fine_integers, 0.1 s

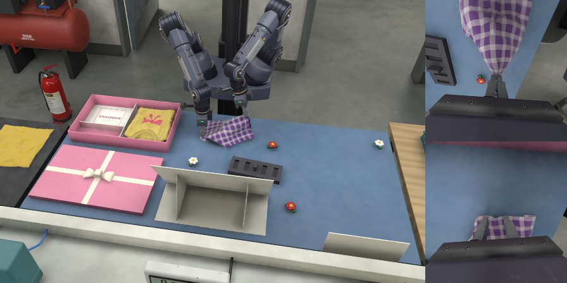R 465 -60 17, 0 1 -100, -99 -15 0, 34. L 441 139 132, 0 29 -96, -100 0 -1, 2. Base. Camera 1776 214 1213, -72 -12 -69, -17 98 0
46529,-5952,1655,-23837,20400,86,3374,44127,13887,13195,-20641,20524,3045,166,0,0,0

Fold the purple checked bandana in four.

46505,-5906,1386,-23830,20400,81,3374,44133,13890,13193,-20634,20531,3046,0,-3,-22,0
